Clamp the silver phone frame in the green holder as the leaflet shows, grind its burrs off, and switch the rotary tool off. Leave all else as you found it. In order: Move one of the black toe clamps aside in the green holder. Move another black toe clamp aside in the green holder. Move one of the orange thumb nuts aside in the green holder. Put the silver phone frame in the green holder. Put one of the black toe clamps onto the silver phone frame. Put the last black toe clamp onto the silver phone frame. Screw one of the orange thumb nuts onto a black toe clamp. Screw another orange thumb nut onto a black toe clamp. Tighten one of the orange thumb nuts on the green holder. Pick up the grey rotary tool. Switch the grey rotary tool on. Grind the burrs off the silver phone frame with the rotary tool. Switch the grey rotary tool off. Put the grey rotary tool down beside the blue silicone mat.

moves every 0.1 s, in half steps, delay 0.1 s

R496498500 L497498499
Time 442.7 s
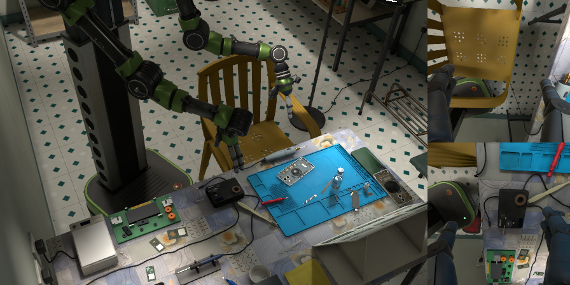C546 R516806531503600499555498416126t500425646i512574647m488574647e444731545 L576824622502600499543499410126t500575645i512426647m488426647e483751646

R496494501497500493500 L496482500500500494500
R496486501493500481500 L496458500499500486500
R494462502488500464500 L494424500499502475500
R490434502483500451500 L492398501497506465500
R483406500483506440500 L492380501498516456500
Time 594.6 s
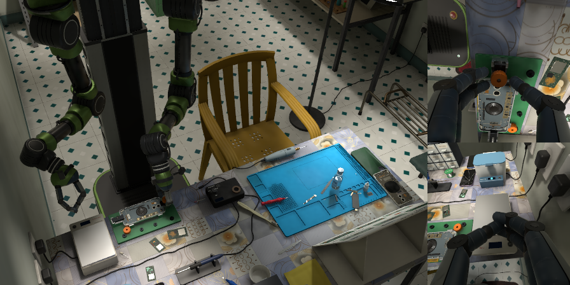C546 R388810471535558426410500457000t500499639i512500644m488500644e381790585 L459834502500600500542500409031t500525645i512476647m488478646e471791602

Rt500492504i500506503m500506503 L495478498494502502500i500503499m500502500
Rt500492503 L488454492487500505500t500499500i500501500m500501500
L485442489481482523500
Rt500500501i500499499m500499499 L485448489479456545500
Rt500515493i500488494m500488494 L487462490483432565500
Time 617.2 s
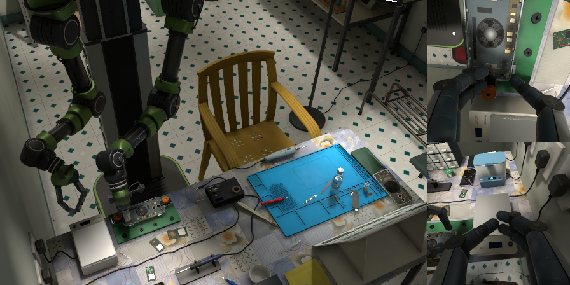C546 R388810471535558426410500457000t500493642i512504646m488504646e381790585 L425834483500600501542501409031t500525646i512476647m488478646e455781576

L415496503
Rt500513493i500488493m500488493 L439498460m500495502
Rt500506497i500493497m500493497 L478498433m500491503
Rt500501500i500498499m500498499 L523498450t500495499m500491503
Rt500495503i500503502m500503502 L551498482t500499500m500494501
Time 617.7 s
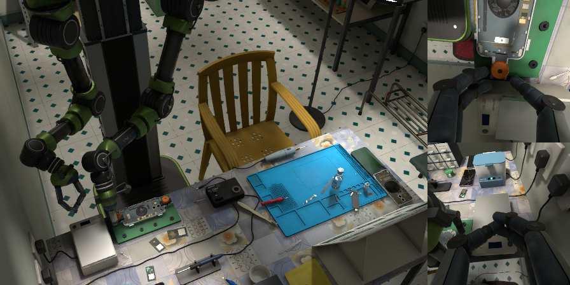C546 R388810471535558426410500457000t500499639i512500644m488500644e381790585 L415834479500600500543500410031t500525646i512475647m488480646e449778572

Rt500491504i500506503m500506503 L563498512
L565500528i500511498
L540500547i500513498
Rt500501500i500498499m500498499 L505500562i500508498m500510498
Rt500516492i500487493m500487493 L454500542i500501500m500512498
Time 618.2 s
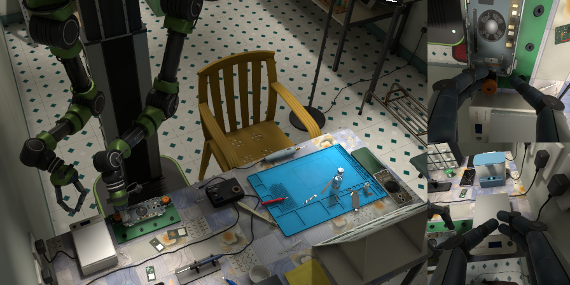C546 R388810471535558426410500457000t500491643i512506647m488506647e381790585 L424834482499600500543500410034t500525646i512477646m488471647e454780575

Rt500526484i500478487m500478487 L420498505m500504499
Rt500523485 L439498460i500498501
Rt500513492i500487493m500487493 L476498434m500499500
Rt500506497i500493497m500493497 L523498450t500496499i500499500m500499501
Rt500501500i500498499m500498499 L550496480
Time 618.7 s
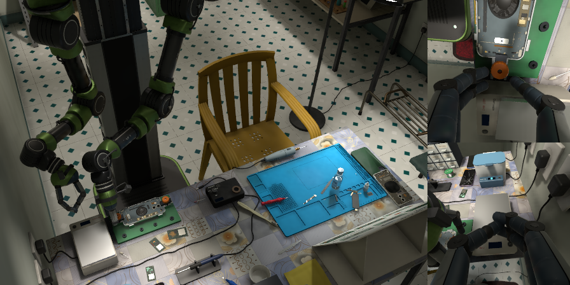C546 R388810471535558426410500457000t500500639i512500644m488500644e381790585 L415834479500600500543500410032t500526646i512476647m488477646e450778572

Rt500495502i500502501m500502501 L563496512
Rt500492504i500505503m500506503 L563500525i500511498
Rt500492503i500505502m500505502 L526500528i500514497
L489502528i500511497m500507498
Rt500501499i500498499m500498499 L466500518499488498500i500502500m500512497
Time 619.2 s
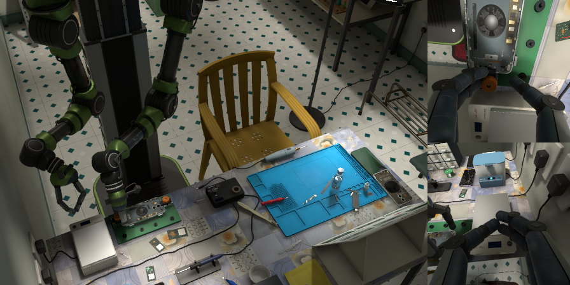C546 R388810471535558426410500457000t500492643i512505646m488505646e380790585 L422834481499600500543501410035t500525646i512477646m488468648e454780574

Rt500516492i500487493m500487493 L471500509499470498500i500498501m500510498
Rt500526484i500478487m500478487 L486500503500456500500i500497501m500503500
L497500503500450500500m500499501
Rt500513492i500488493m500487493 L501498502500448500500
Rt500506497i500493497m500493497 L501498504500448500500m500498500
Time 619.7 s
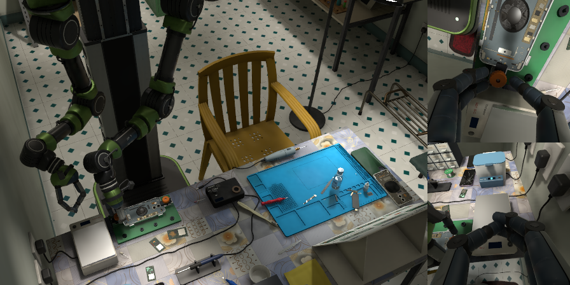C546 R388810471535558426410500457000t500500638i512499643m488500643e381790585 L418834482499600500563500422031t500525646i512477646m488477647e450778572

Rt500501500i500498499m500498499 L501498502500450500500
Rt500495503i500503502m500502502 L501498504500452500500
Rt500492504i500506503m500506503 L501498502500466500500
Rt500492503
hold
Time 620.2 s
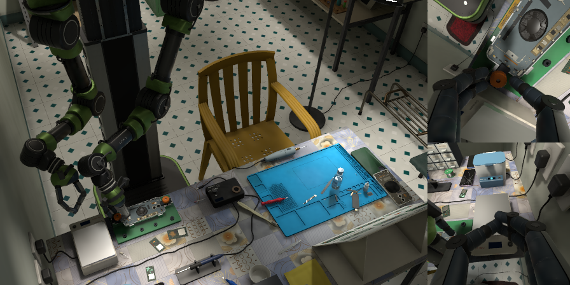C546 R388810471535558426410500457000t500493642i512505646m488505646e381790585 L418835482499600500585500447032t500525646i512476646m488476647e446774567

Rt500501500i500498499m500498499
Rt500516492i500487493m500487493
Rt500526484i500478487m500478487
Rt500523485 Lt500495500i500505500m500505500
Rt500513492i500487493m500487493
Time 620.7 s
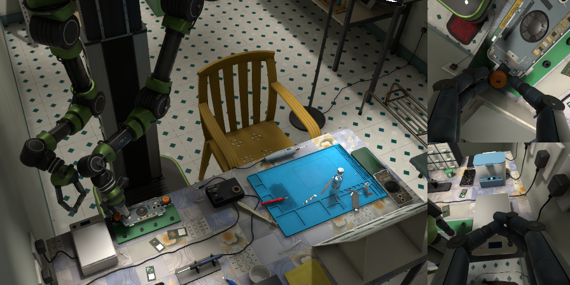C546 R388810471535558426410500457000t500500639i512500643m488500643e381790585 L418834482499600500585500447031t500525646i512477646m488476647e446774567

Rt500506497i500493497m500493497 Lt500495500m500505500
Rt500501500i500498499m500498499 Lt500495500i500505500m500505500
Rt500495502i500502501m500502501 Lt500499500m500505500
Rt500491504i500505503m500505503 Li500505500m500505500
Ri500505502m500505502 Lt500501500i500499500m500502500
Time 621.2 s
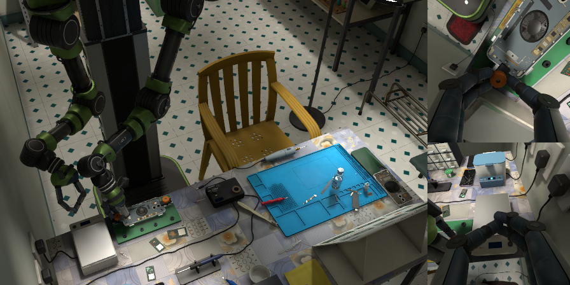C546 R388810471535558426410500457000t500496640i512502645m488502645e381790585 L418834482499600500585500447020t500520646i512483647m488484647e446774567

Lt500486495i500508497m500508497
Rt500502499i500498499m500498499 Lt500474488i500518493m500517493
Rt500516492i500487494m500487494 Lt500465480i500526487m500525487
Rt500526483i500478487m500478487 Lt500468482i500525488
Rt500523485 L499496503
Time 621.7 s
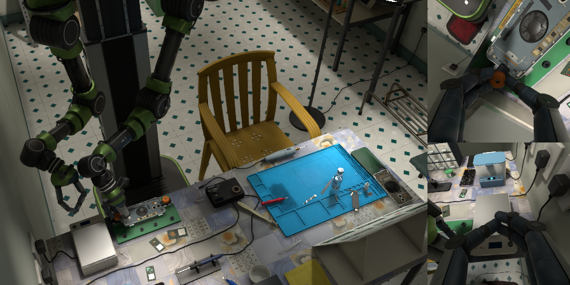C546 R388810471535558426410500457000t500499639i512500644m488500644e381790585 L419835482499600500585501447015t500517644i512485646m488485646e446774567

Rt500513492i500488493m500488493 Lm500525488
Rt500506497i500493497m500493497
Rt500500501i500498500m500498500
Rt500495503i500503502m500503502
Rt500491504i500506503m500506503
Ri500505502m500505502 L499496503499500498500
hold
Rt500502500i500498499m500498499
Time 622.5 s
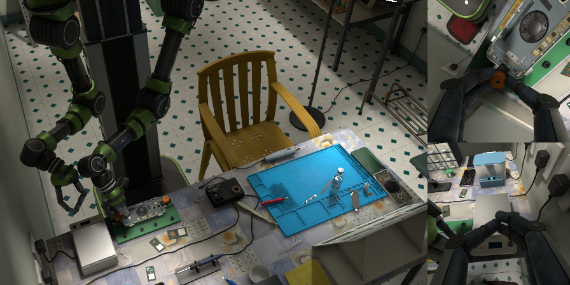C546 R388810471535558426410500457000t500493642i512504646m488504646e381790585 L419835482499600500585500447015t500517644i512485646m488485646e446774567

Rt500516492i500487493m500487493 L499496503500502500500
Rt500526484i500478487m500478487 L499496503500514500500
Rt500523485 L499496503500528500500
Rt500513492i500487493m500487493 L499496503500540500500
Rt500506496i500493496m500493496 L499496503500546500500
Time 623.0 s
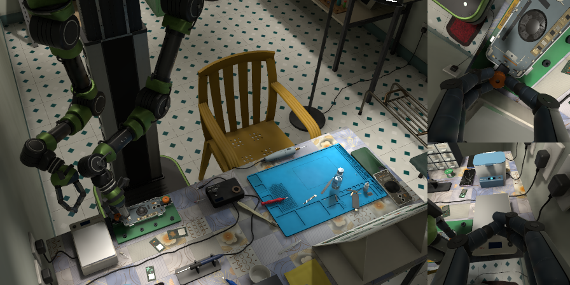C546 R388810471535558426410500457000t500500639i512500643m488500644e381790585 L418835482500600500582500443015t500517644i512485646m488485646e447774568

Rt500501499i500498499m500498499 L500496504500548500500
Rt500495502i500503501m500503501 L501496504498548501500
Rt500492504i500506503m500506503 L501496504498548501500
L501496504498548501500
L501496504500548500500
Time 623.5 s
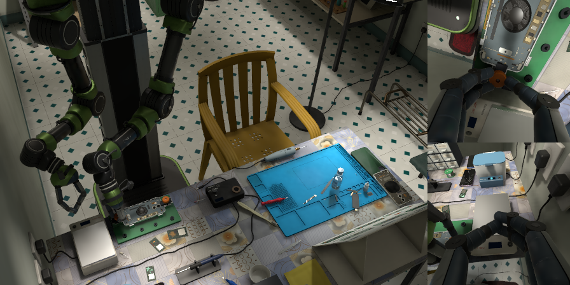C546 R388810471535558426410500457000t500495641i512504646m488504646e381790585 L418835482500600500557500418014t500517644i512484646m488487646e450778573

Rt500501499i500498499m500498499 L501496504500548500500
Rt500515492i500487493m500487493 L501496504499540498500
Rt500526484i500478487m500478487 L501496504497530499500i500526488m500522489
L501496504498522501500
Rt500513492i500487493m500487493 L503496503500520500500
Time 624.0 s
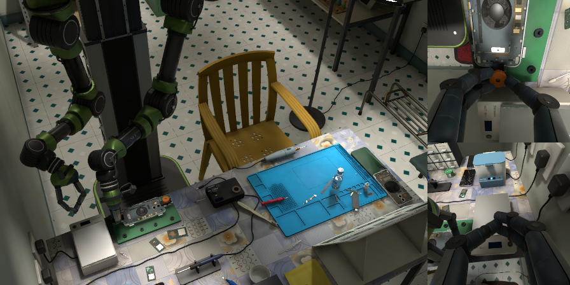C546 R388810471535558426410500457000t500499639i512500644m488500644e381790585 L418835482500600500535500406014t500517644i512484646m488488646e452780575

Rt500506497i500493497m500493497 L503496503500518500500
Rt500501500i500498499m500498499 L503496503500518500500
Rt500495502i500502501m500502501 L503496503500518500500
Rt500491504i500505503m500505503 L501498502500496500500
Ri500505502m500505502
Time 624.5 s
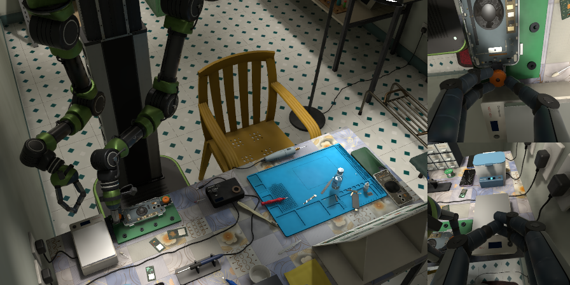C546 R388810471535558426410500457000t500498640i512502644m488501644e381790585 L418835482500600500524501403014t500517644i512484646m488488646e454781576

Lt500470483i500527486m500521489
Rt500498501i500501500m500501500
Rt500501500
Rt500512495i500490496m500490496 Lt500482493i500516494m500512495
Rt500523487i500481490m500481490 Lt500498500i500502500m500501500
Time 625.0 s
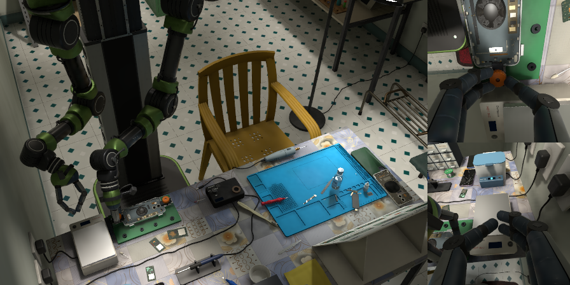C546 R388810471535558426410500457000t500492643i512505646m488505646e381790585 L418835482500600501528501404014t500516644i512484646m488488646e453780575

Rt500526482i500477486m500477486 Lt500501500i500499500m500499500
Rt500518488i500484490m500484490 Lt500502500i500498500m500498500
Rt500510495i500490495m500490495 Lt500503499i500497499m500497499
Rt500503498i500496498m500496498 Li500497500m500497500
Rt500498501i500500501m500500501 Lt500503500m500497500
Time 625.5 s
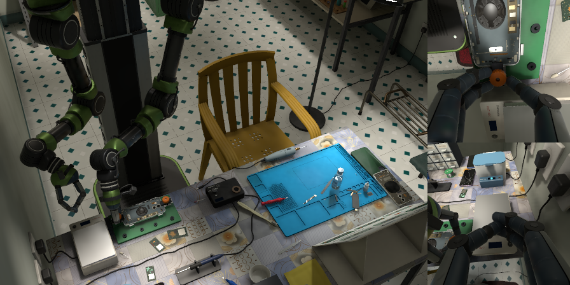C546 R388810471535558426410500457000t500500639i512499643m488499643e381790585 L418834482500600501528501404020t500520645i512480647m488485646e453780575

Rt500492503i500505502m500505502 Lt500499500m500498500
Rt500492504i500506503m500506503 Lt500499500
Ri500505502m500505502 Lt500500501i500499500m500497500
L501496502t500502501m500496501
Rt500502500i500498499m500498499 L501492502
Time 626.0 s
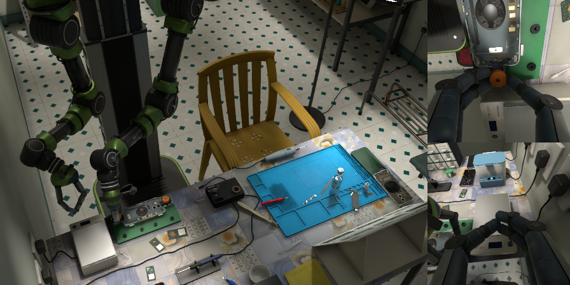C546 R388810471535558426410500457000t500492643i512505647m488505647e381790585 L418835482500600501527501404025t500521645i512478647m488481646e453780575

Rt500516492i500487493m500487493 Lt500502500
Rt500526483i500478487m500478487 L501492502
Lt500501500m500499500
Rt500514492i500487493m500487493
Rt500506497i500493497m500493497
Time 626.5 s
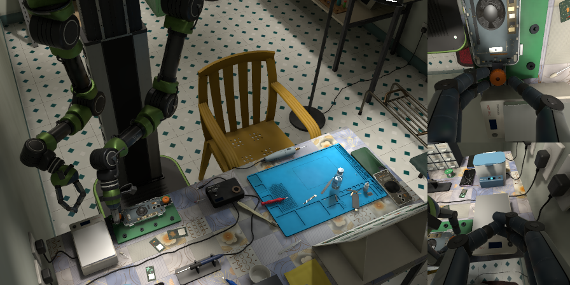C546 R388810471535558426410500457000t500500639i512500643m488500643e381790585 L418834482500600501527501404028t500523645i512478647m488478647e453780575

Rt500501500i500498499m500498499
Rt500495502i500502501m500502501 L501496504t500502501i500498500m500498500
Rt500492503i500506502m500506502 L514478509
Rt500492503i500505502m500505502 L533458517500498500500t500501500
L564452533500494500500
Rt500501500i500498500m500498500 L594462547500490500500
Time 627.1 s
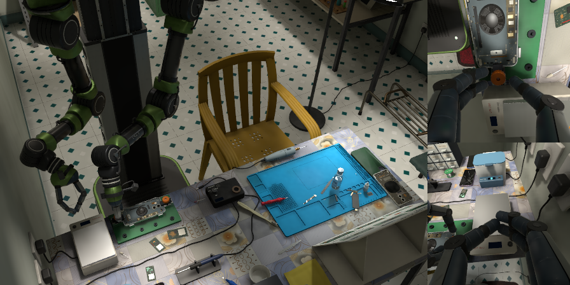C546 R388810471535558426410500457000t500492642i512505646m488505646e381790585 L420830483500600500528500404032t500525646i512476647m488476647e454781576

Rt500516493i500487494m500487494 L613478557500486500500
Rt500526484i500478487m500478487 L620490558499486498500
Rt500523485 L614496556499486498500
Rt500513492i500487493m500487493 L604500552499488498500
Rt500506497i500493497m500493497 L591500546500488500500
